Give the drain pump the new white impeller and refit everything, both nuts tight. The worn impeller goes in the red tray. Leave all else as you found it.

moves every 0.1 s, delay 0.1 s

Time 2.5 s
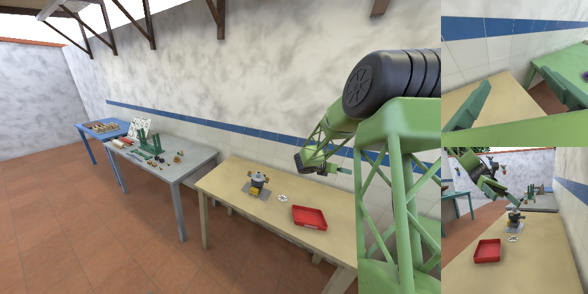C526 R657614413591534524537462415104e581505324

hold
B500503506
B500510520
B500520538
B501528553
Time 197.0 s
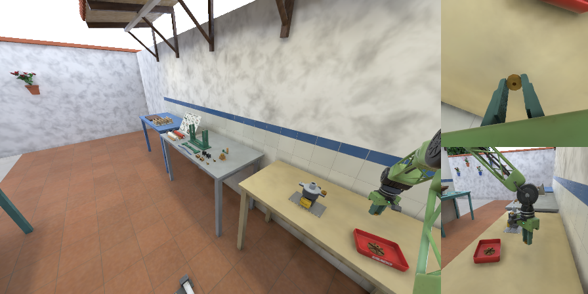C526 R709673392500600500400500497025e649539325

R459471522500461501500
R459474522500461501500
R459475522500461500500
R457476522500461500500
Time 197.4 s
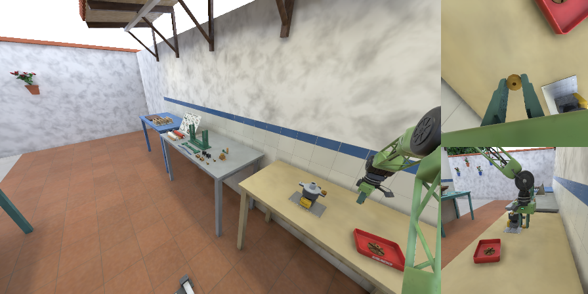C526 R691661402500600500418500443025e636531327

R457478523500461500500
R457480523500461500500
R456480522500461501500
R456481523500461501500
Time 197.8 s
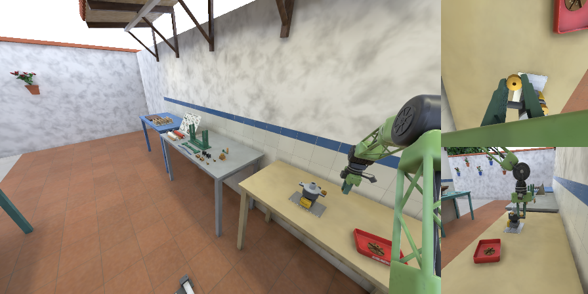C526 R673651411500600500463500407025e623525329

R456483523500461500500
R456485523500461500500
R456485523500461500500
R455488524500461500500
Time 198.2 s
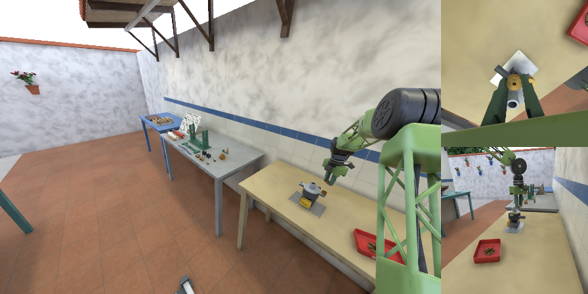C526 R654644421500600500520500402025e611521333

R454490524500461501500
R455496524500462501500
R459503522501464500500
R469514516501471500500
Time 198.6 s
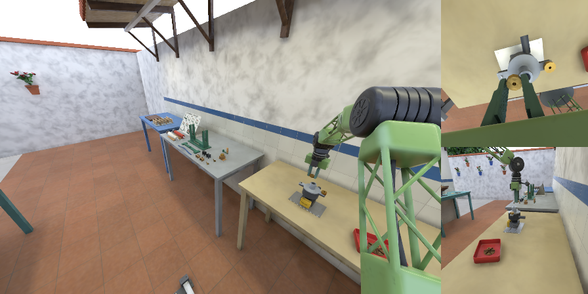C526 R635641431500600500569500428025e600521337

R482523509500480500500
R494527504500490501500
R498525501
R500514500
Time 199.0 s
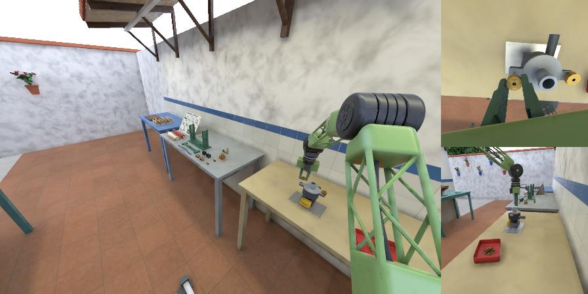C526 R628650435500600500585500448025e596525342

R500505500
hold
hold
hold
hold
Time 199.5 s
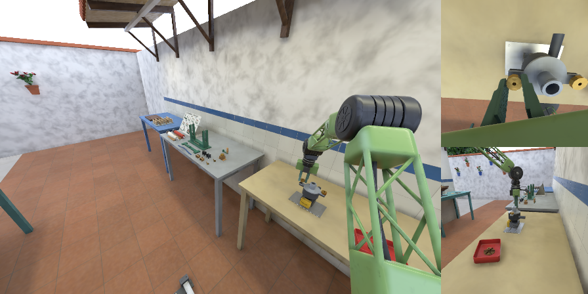C526 R628653435499600500585501447025e597526344

R500501500
R500503500
R500505500
R500505500
R500504500
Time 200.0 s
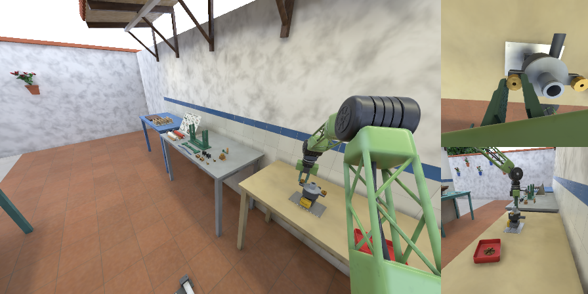C526 R628654435500600500585501447025e597527344

R500504500
R500504500
R500500500
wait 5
R500501500500517500500
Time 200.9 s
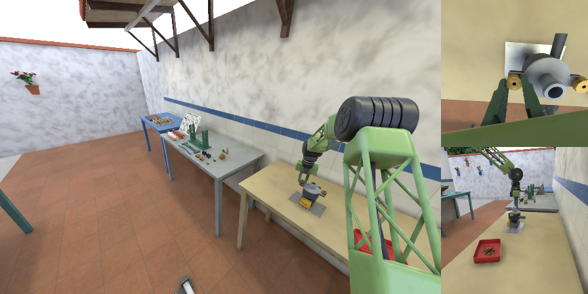C526 R628655435500600500585501447025e597527345

R500501500500534500500
R500502499500541500500
R500502499500541500500
R500502499499541500500
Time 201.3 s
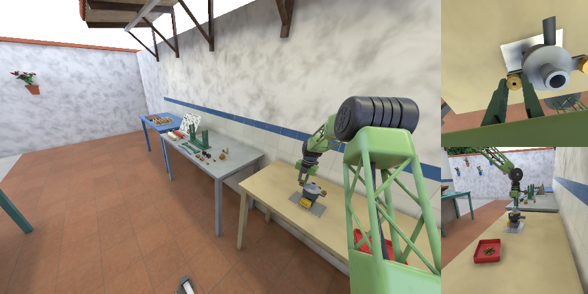C526 R628655435500600501558501419025e597527345

R500502499499542500500
R500502499500542500500
R500502499500542500500
R500502499499542500500
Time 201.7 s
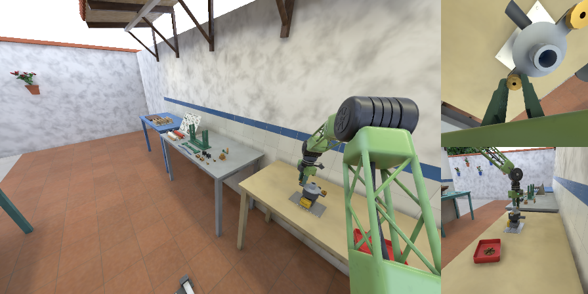C526 R628655435500600501501501400025e597527345

R500502498499541501500
R500502498500541501500
R500502498499542500500
R500502498499542500500
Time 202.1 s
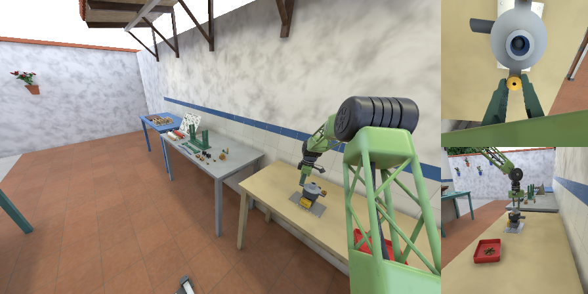C526 R628655435500600501444501417025e597527345

R500502498499542500500
R500502498499542500500
R500502498499542501500
R500502497500541501500
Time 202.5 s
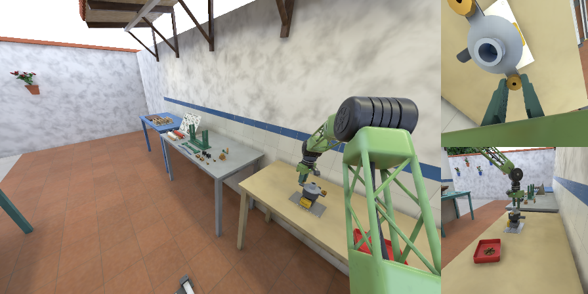C526 R628655436500600501406501465025e597527345

R500502497500541500500
R499502497499542500500
R499502497499542501500
R499502498499542501500
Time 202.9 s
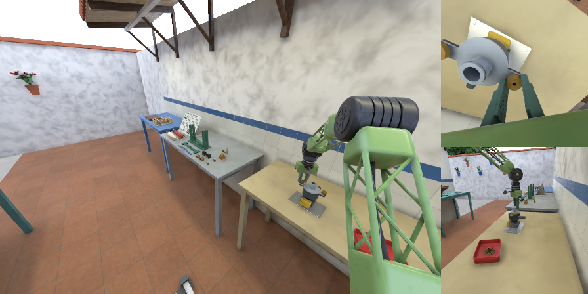C526 R629655436500600501403500525025e597527344

R499502497499542501500
R499502498499541501500
R499502498499541501500
R499502498499542501500
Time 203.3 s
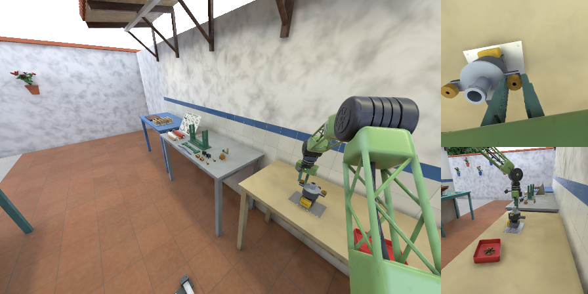C526 R629655436500600501435499576025e597527345

R499502498499542500500
R499502498499542500500
R498502498500542501500
R499502498500542501500
